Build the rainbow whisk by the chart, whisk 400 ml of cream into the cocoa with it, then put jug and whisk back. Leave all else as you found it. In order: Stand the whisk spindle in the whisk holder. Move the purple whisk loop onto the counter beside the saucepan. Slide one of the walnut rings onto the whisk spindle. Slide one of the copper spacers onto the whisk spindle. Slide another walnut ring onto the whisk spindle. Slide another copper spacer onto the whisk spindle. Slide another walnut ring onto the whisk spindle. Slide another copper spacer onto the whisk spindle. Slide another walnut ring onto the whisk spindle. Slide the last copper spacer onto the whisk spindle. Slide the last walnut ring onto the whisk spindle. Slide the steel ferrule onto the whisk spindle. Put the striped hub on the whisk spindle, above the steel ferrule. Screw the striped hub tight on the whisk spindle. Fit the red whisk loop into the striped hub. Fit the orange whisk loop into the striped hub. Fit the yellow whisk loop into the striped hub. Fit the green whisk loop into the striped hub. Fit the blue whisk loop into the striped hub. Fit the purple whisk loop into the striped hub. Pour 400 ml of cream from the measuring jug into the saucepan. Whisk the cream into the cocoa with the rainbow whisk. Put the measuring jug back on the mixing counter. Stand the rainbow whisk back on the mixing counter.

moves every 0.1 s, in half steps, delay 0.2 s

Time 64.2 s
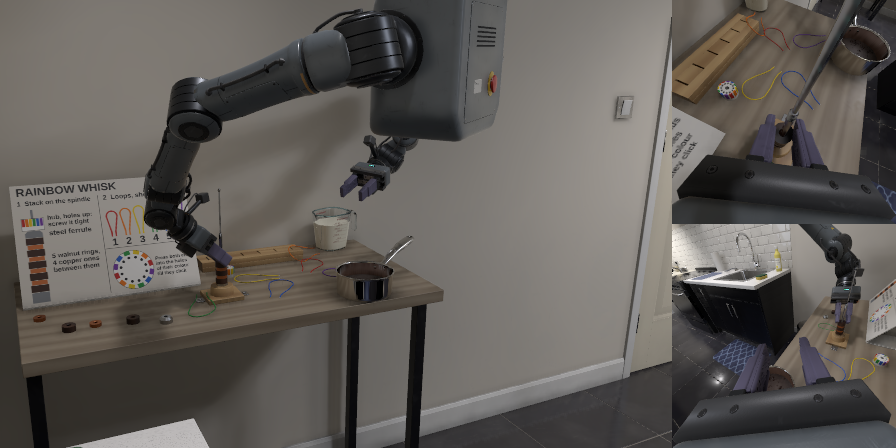C515 R511594663451529418413493550043e598512716 L434631639555568548566501424026e436532555

L494500497
L472494477500498500500
L445490453500494500500
L428494444500480500500
L424504449500462500500
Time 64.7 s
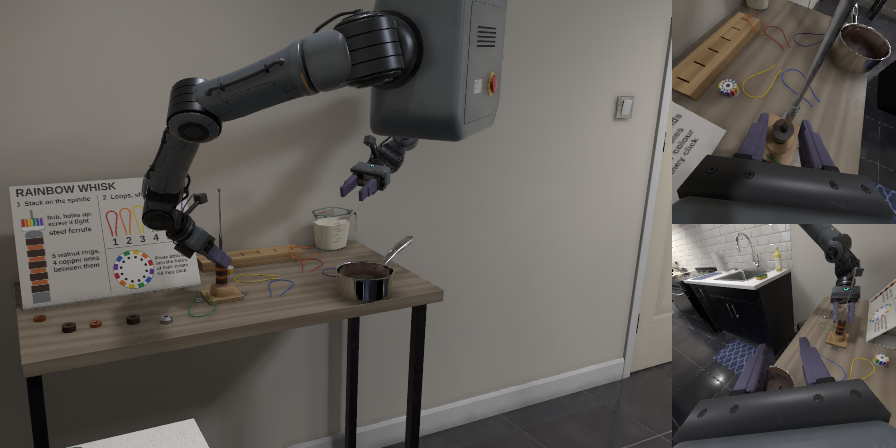C515 R511594664451529418413493550043e598512716 L429631635554568549567501425043e435531552

L421514449500444500500
L413520446500432500500
L404520443501424499500
L400520442501422499500
L398522437500420500500
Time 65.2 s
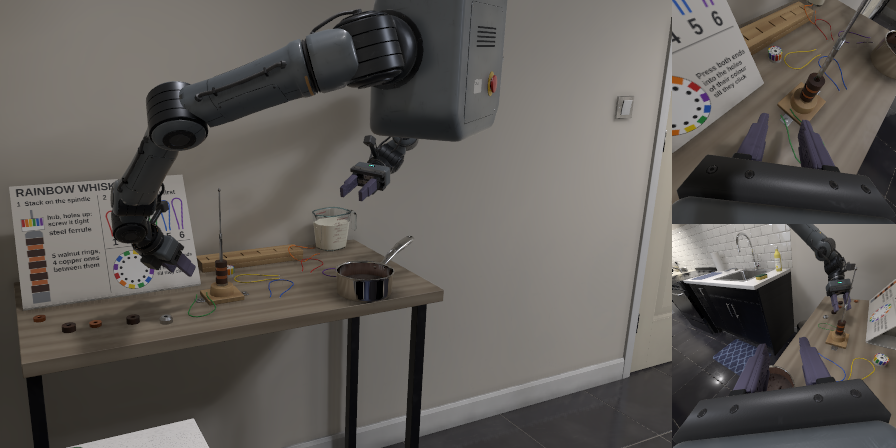C515 R511594663451529418413493550043e598512716 L406633620526568568594500465043e432535528

L398522434501420501500
L406520436501424501500
L414518442500430500500
L428516450500442500500
L444514460500454500500
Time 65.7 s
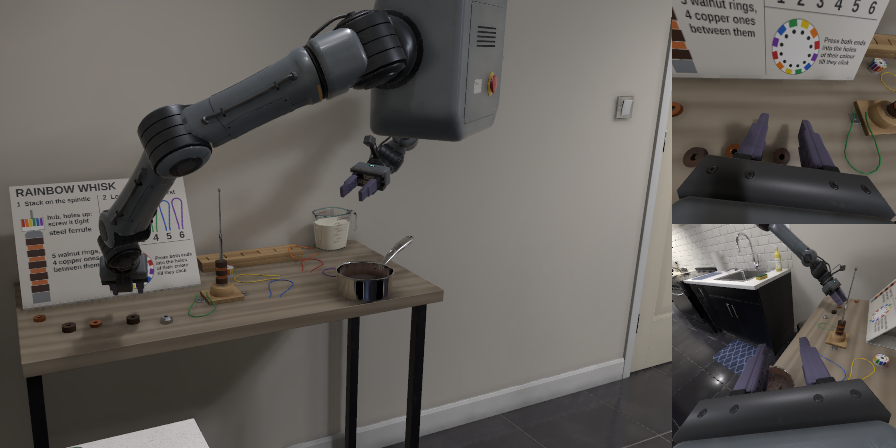C515 R511594663451529418413493550043e598512716 L379639603473568568593500537043e437542512

L461510472499468501500
L475504483500480503500
L487502493501488501500
L499502499500496500500
hold
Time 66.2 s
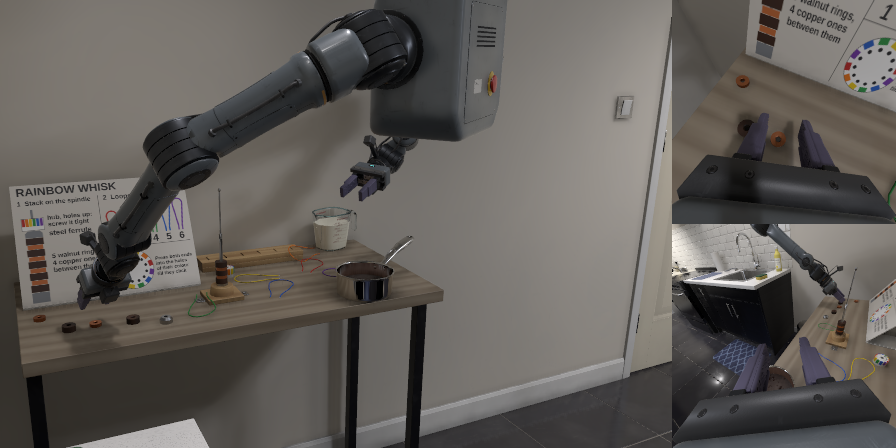C515 R511594663451529418413493550043e598512716 L367642594452568556576500565043e439545512

hold
L503524500499500499497
L503548500
L504550501
L503536500
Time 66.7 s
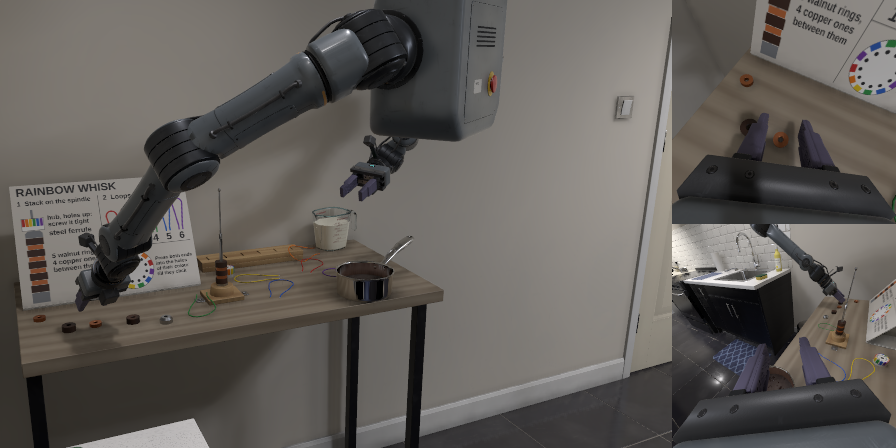C515 R510594663451529418413493550043e598512716 L367645594452568555575500566043e440548516

L501518499500500500460
hold
hold
L499494501
L503466503500502500500
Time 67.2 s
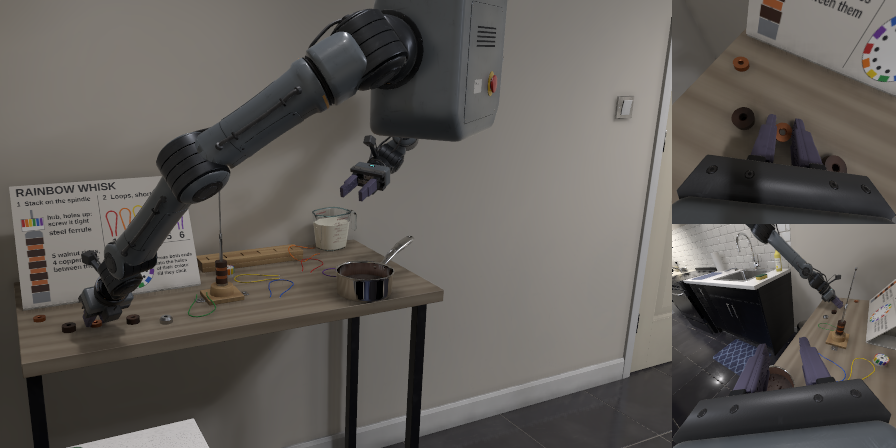C515 R511594663451529418413493550043e598512716 L368652594452568555575500566023e442552519

L510434507500506500500
L530418519500516500500
L555416536500528500500
L572420547500534500500
L576422551501538499500
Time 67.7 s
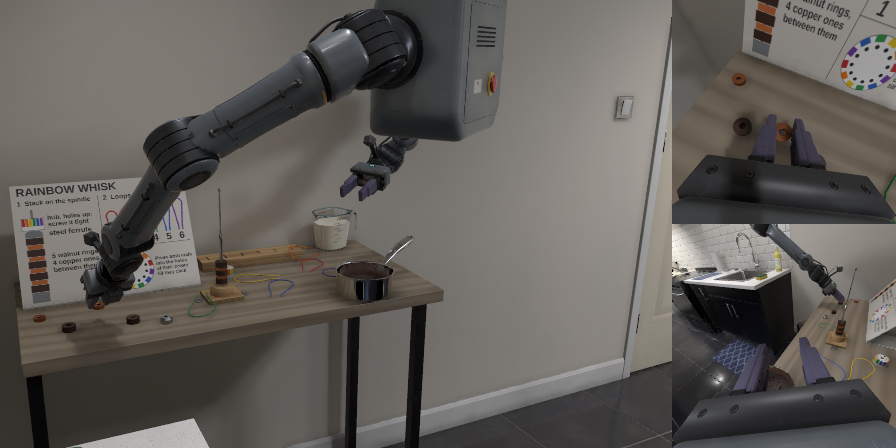C515 R510594663451529418413493550043e598512716 L372637597457568559581500559023e437540508

L578422550501540499500
L578424547499538499500
L578424547499538499500
L578424550501540499500
L576424548501538499500
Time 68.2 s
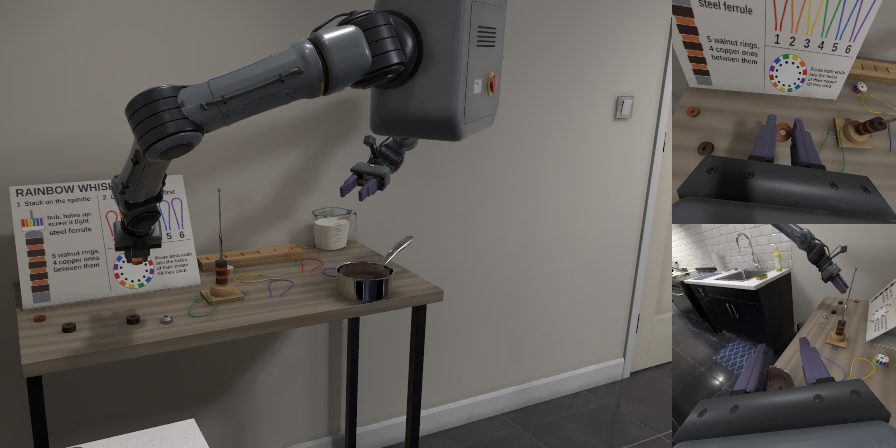C515 R511594663451529418413493550043e598512716 L394616610479569570596501528023e434528502

L578422547500538500500
L578422547499538499500
L578424547499538499500e484458527
L575428544501538499500e484460532
L569432539501534499500
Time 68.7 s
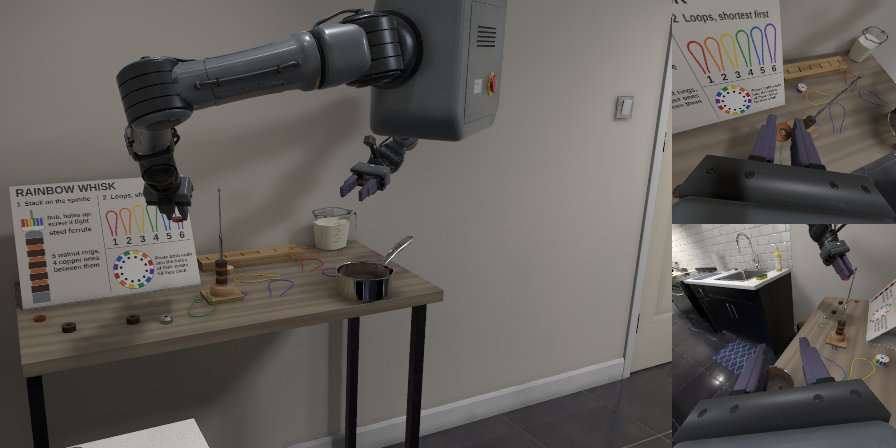C515 R511594663451529418413493550043e598512716 L415594623505569573600500493023e431518505

L554446529499526499500
L535466521499518499500
L520484511500510500500
L506494503
hold
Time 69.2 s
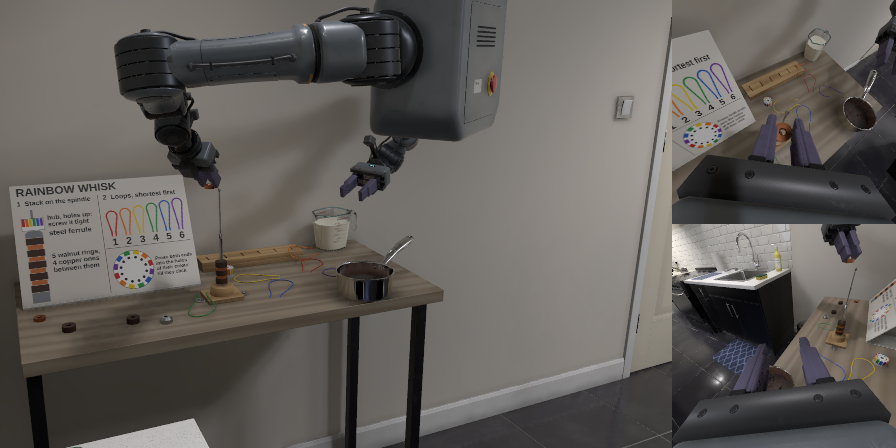C515 R511594663451529418413493550043e598512716 L430580631523569569595500468023e428511512

hold
L506502520501500499500
L513504538
L513506538
L507510527
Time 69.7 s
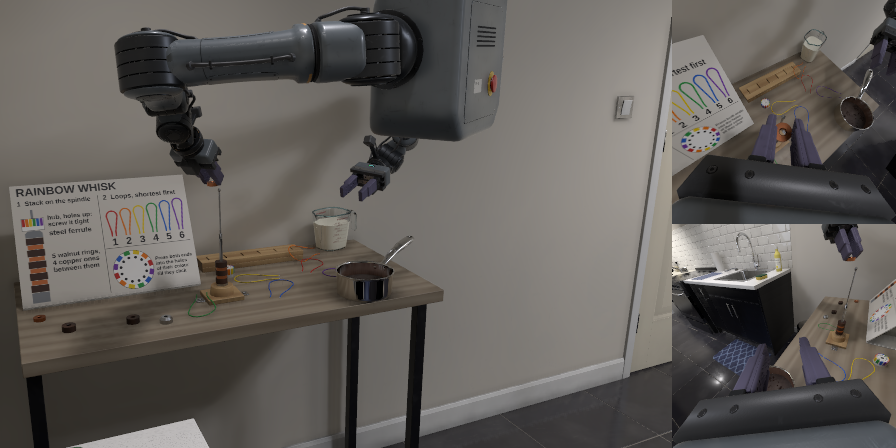C515 R511594663451529418413493550043e598512716 L431580634524568569595499467023e428512515

L503518511
L501528501
L501540499
L500552500
L499572501
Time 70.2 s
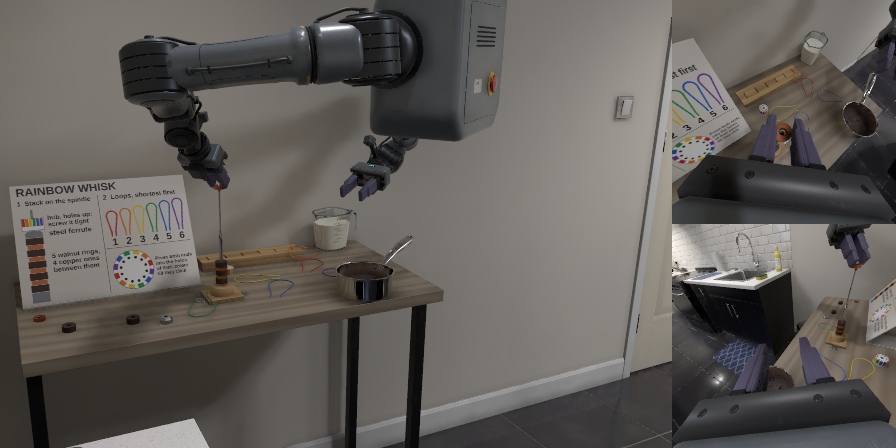C515 R511594663451529418413493550043e598512716 L432585639524568569595500468023e428516519

L501590501
L503590500
L501578499
L499564499
L499558499
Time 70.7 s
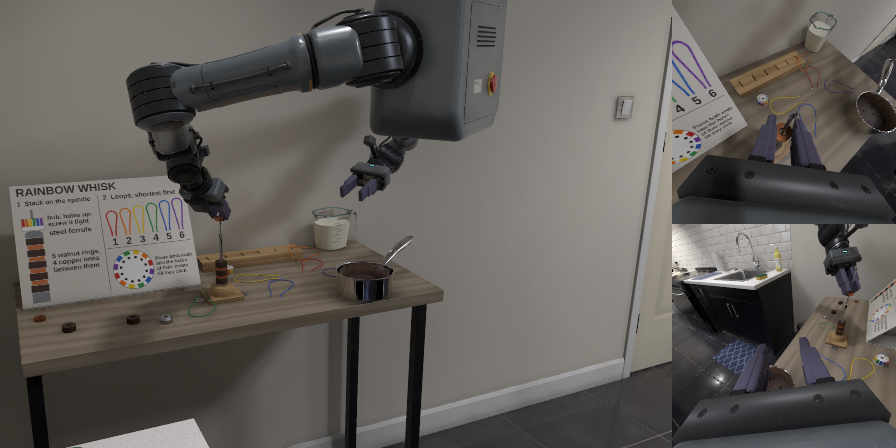C515 R511594663451529418413493550043e598512716 L433607639524568569595499467023e430527524

L500564500
L500570500
L501556501
L500538500500500500517
L499518499
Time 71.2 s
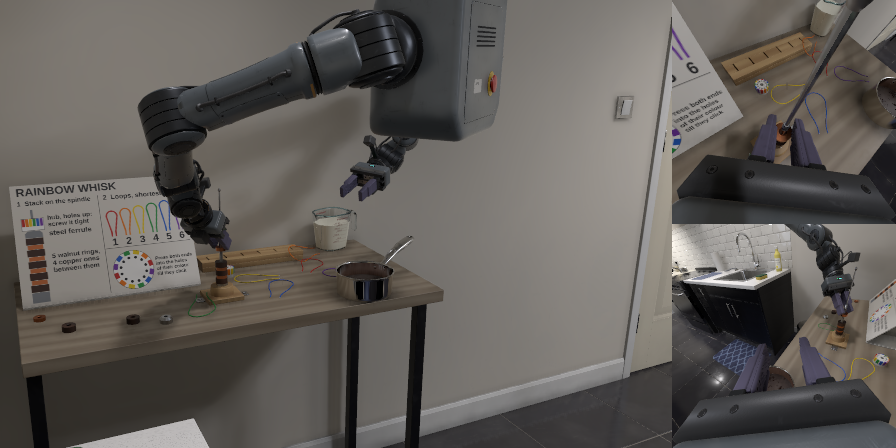C515 R511594663451529418413493550043e598512716 L433625639524568569595499467023e433536529

L499506499
hold
hold
hold
L499498496
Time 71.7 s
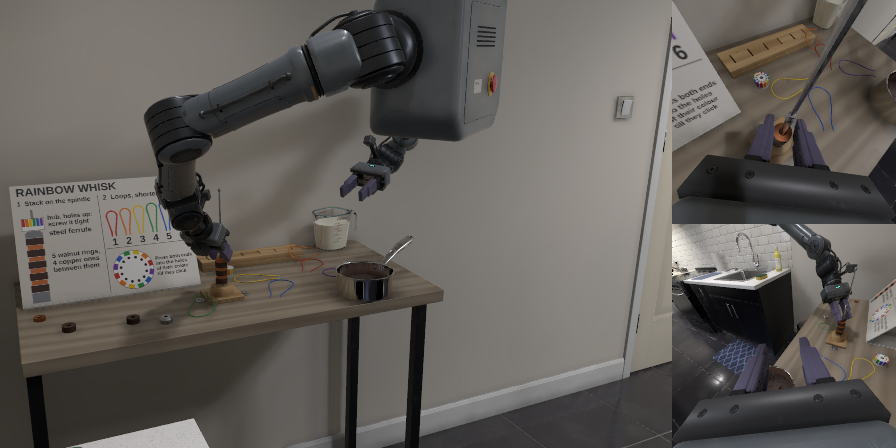C515 R511594663451529418413493550043e598512716 L432628639524568569595499467040e434538530

L489494469
L476492439500498500500e492480449
L452502423500488500500e496484439
L431516425500480500500
L421528432500472500500
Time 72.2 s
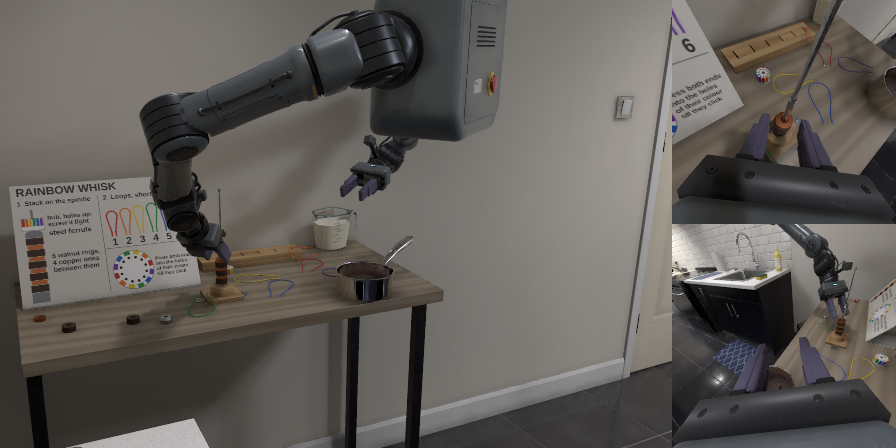C515 R511594663451529418413493550043e598512716 L428627630523568570595500469040e433535521

L413534437500468500507
L408536439500466500500
L407536440500466500500
L413536440500468500500
L421530446500470500500
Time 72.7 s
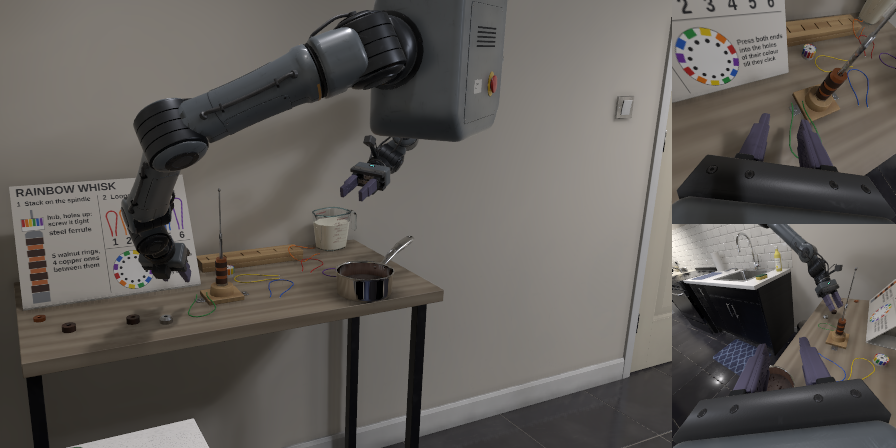C515 R511594663451529418413493550043e598512716 L405636612503568573600499497040e436539511

L439524459500476500500
L459516473500484503500
L480508489
L494502497500498500500
hold
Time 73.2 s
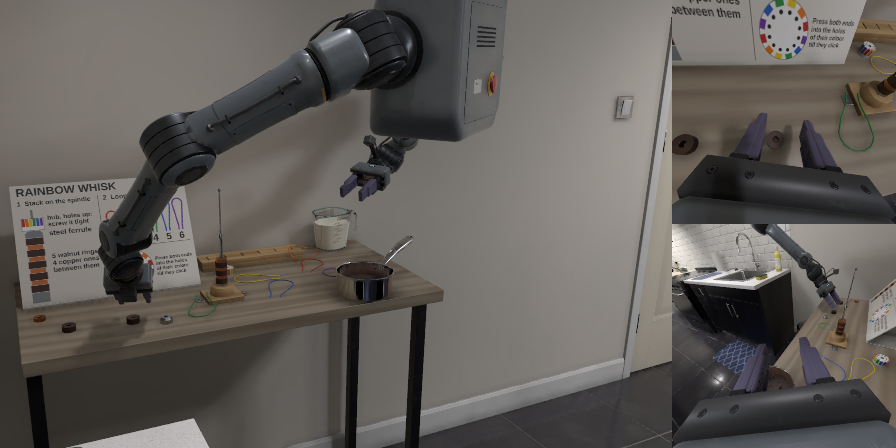C515 R511594663451529418413493550043e598512716 L388642600486568572598500519047e438543510

hold
L501524499499498501496
L501546499
L503546500
L500532500
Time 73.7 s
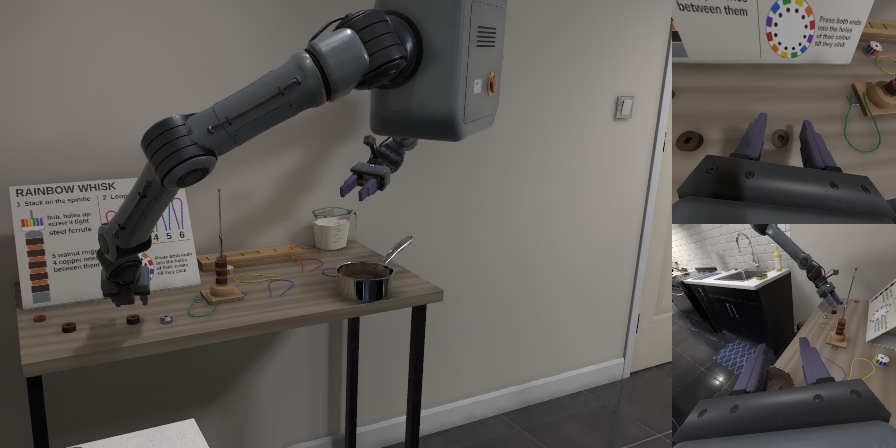C515 R510594663451529418413493550043e598512716 L388646600485568571598500520047e439546513

L499518499500500500460
L499506499500500500460
L500500500500500500471
L501494501
L503466503500502500500
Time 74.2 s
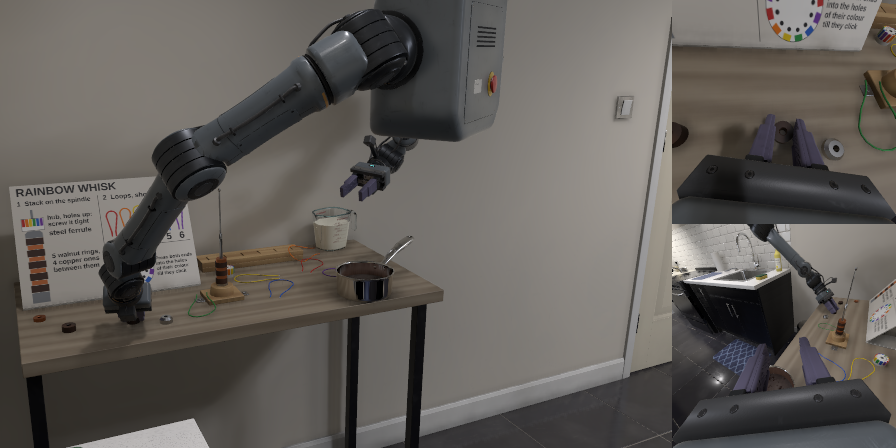C515 R511594663451529418413493550043e598512716 L388652600486568572598500520026e441550516

L507434507500504500500
L523412520500514500500
L542406534500524500500
L554408546500530500500
L559412548499534499500
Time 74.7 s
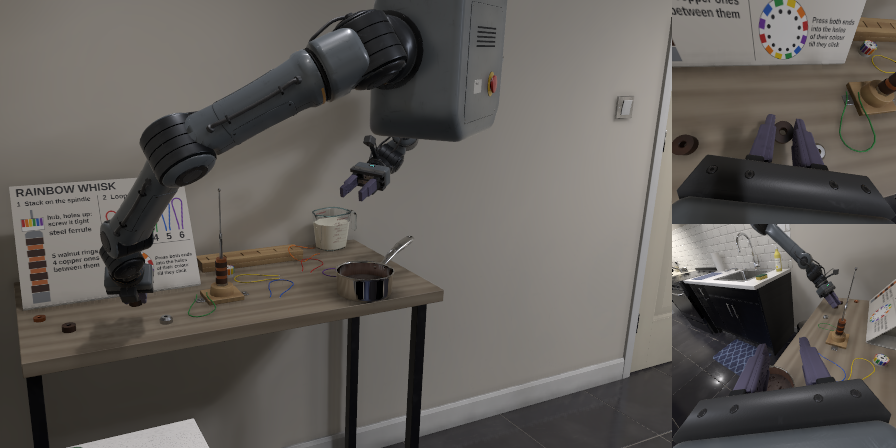C515 R511594663451529418413493550043e598512716 L392636603490568573599500513026e436538507

L559412548499534499500
L559410548501534499500
L559410548501534499500
L561412547499534499500
L559412548499534499500
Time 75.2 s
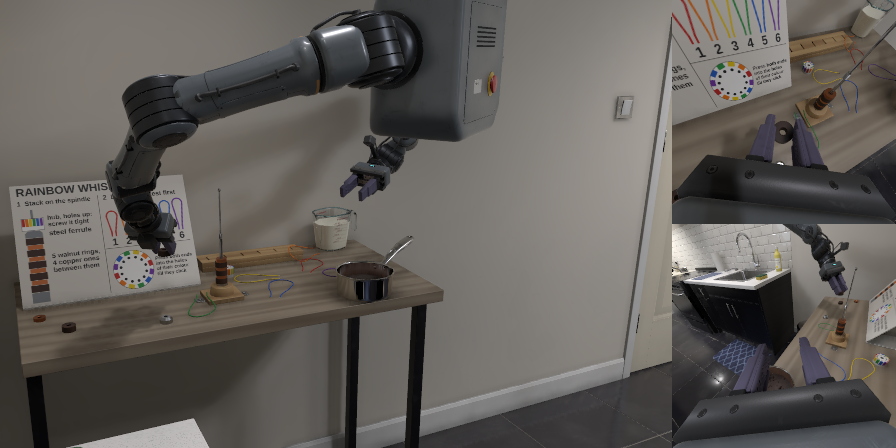C515 R511594663451529418413493550043e598512716 L408611616513568572598500482026e431524508

L558412547500534500500e484448535
L556414543500532500500e484444541
L551422540499528499500e490450541
L538440533499522499500e493470535
L527460521500516500500e497484523
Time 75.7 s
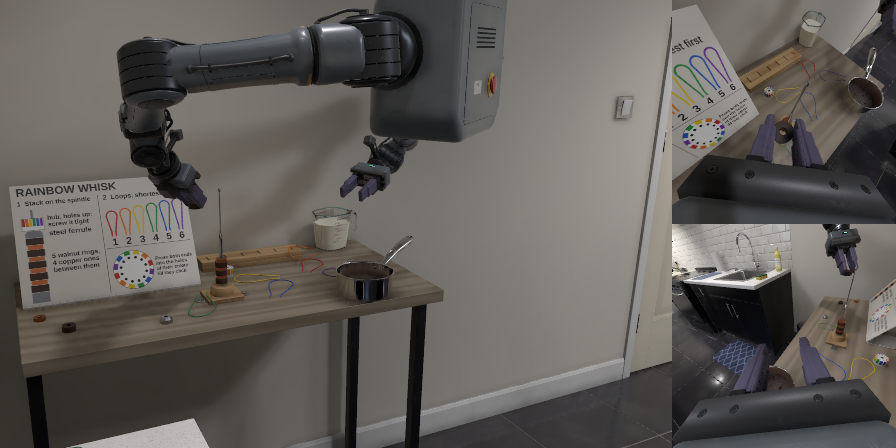C515 R511594663451529418413493550043e598511716 L423587628534569564588500453026e427510518

L513478510501508499500e501488510
hold
hold
L500500500
L503500503
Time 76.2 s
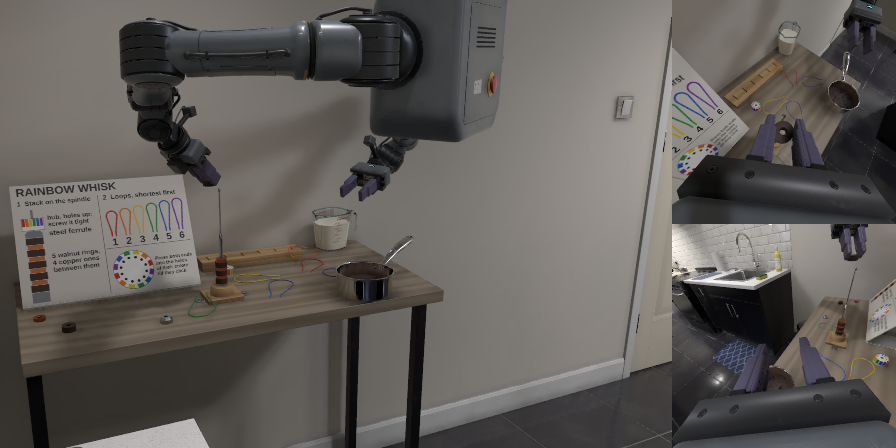C515 R511594663451529418413493550043e598512716 L428580632541568561583500445026e427507521

L513500518
L522502531
L521506530
L515510521501500501500
L506518511
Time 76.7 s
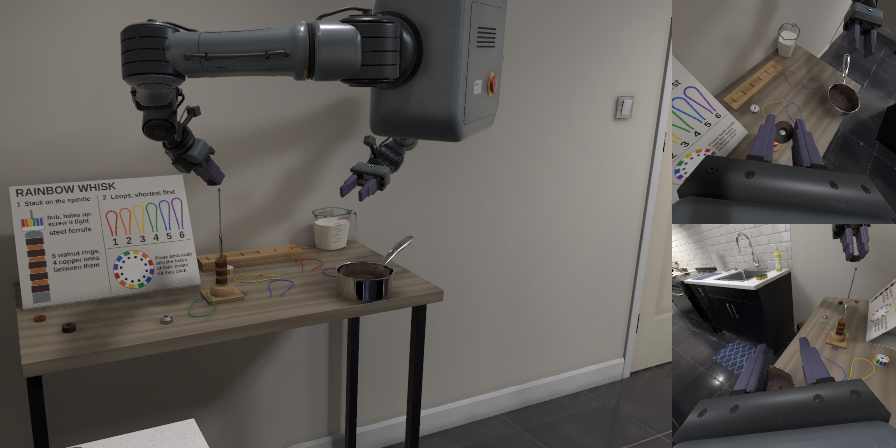C515 R511594663451529418413493550043e598512716 L432580637541568561583500445026e427508525

L501526504
L500536500
L501548499
L500568500
L500586500
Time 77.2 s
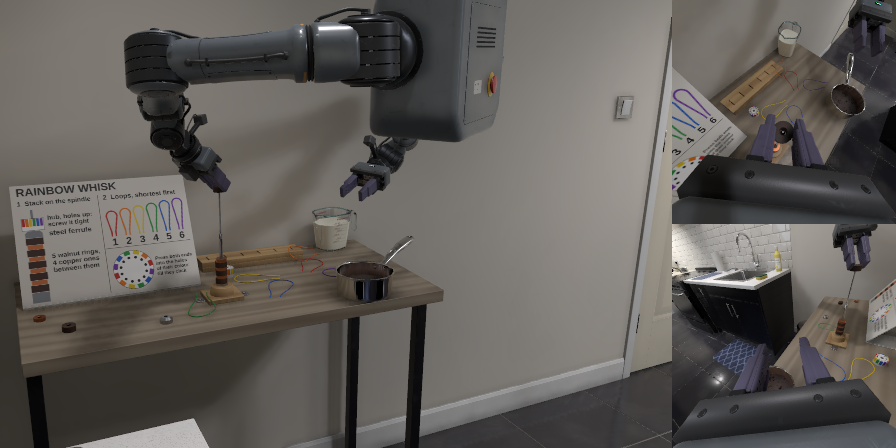C515 R511594663451529418413493550043e598512716 L433588639540568561583500445026e427513528

L500588500
L500582500
L500566500
L499556499
L500558500
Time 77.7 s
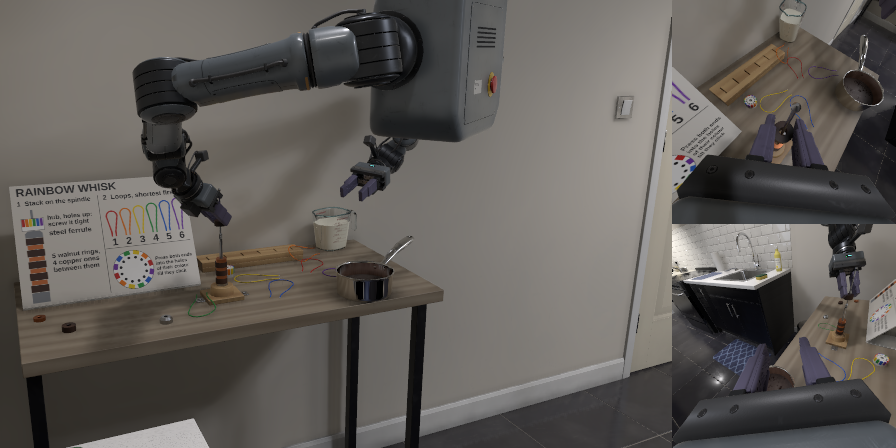C515 R511594663451529418413493550043e598512716 L433610639540568561583500445026e429525533

L500564500
L500552500
L499536499500500500517
L500518500
hold
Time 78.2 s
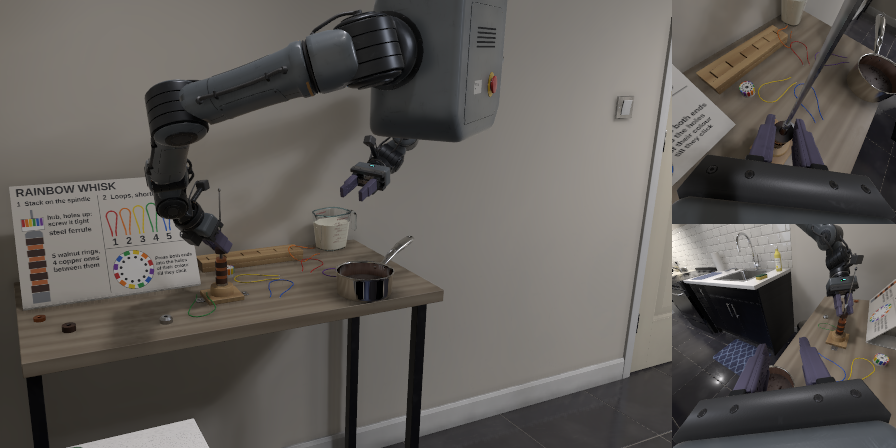C515 R511594663451529418413493550043e598512716 L433625639540568561583500445026e432533538

hold
hold
hold
L496498496
L480494469
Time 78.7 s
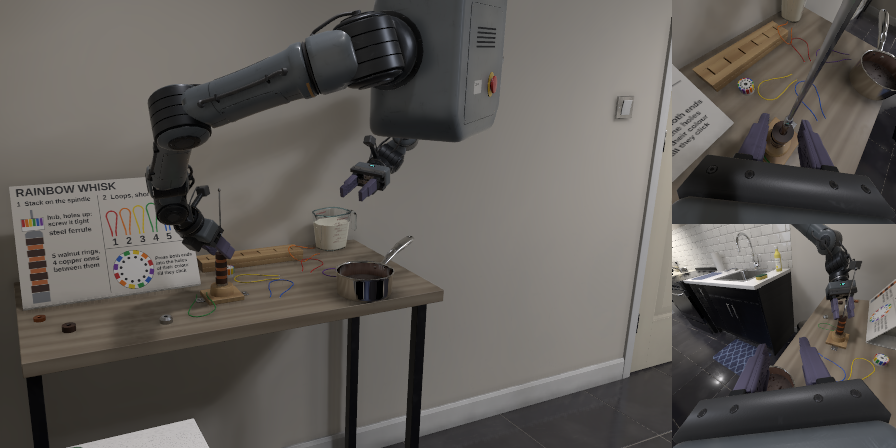C515 R511594663451529418413493550043e598512716 L433626639540568561583500445043e433533539

L464490438500496500500
L462492411500482500500
L472498395500468500500
L484502387500456500500
L489504387500450500500
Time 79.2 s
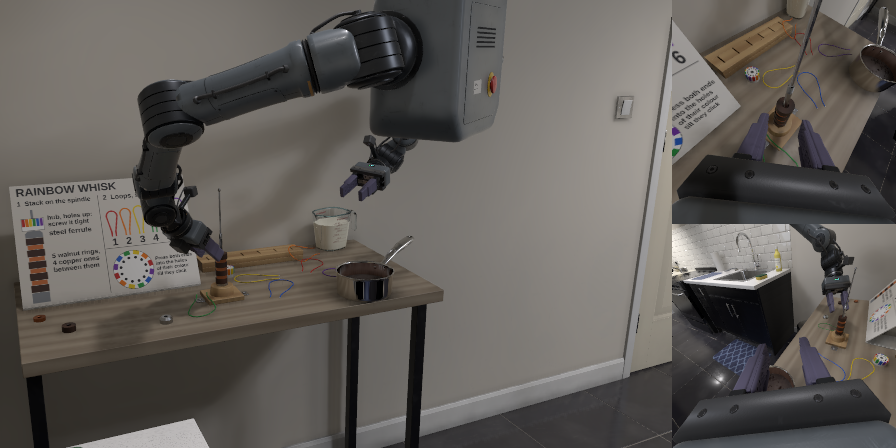C515 R510594664451529418413493550043e598512716 L426624624534568565588500453043e431531518

L491504385500448500500
L489504384501448499500
L489504384501448499500e554482393
L489506381500448500500
L489504381500448500500
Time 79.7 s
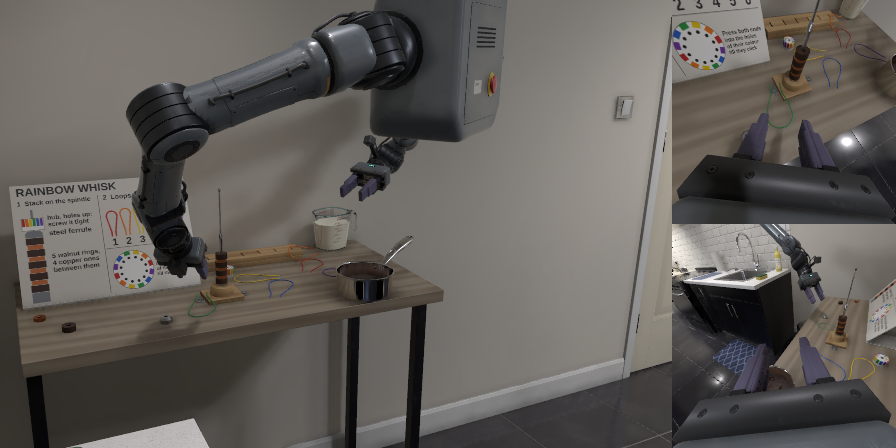C515 R511594663451529418413493550043e598512716 L422625591500568573600500500043e444529482

L491506380500448500500
L491506385501452501500
L491504394501454501500
L491504397500454500500
L492504392500454500500
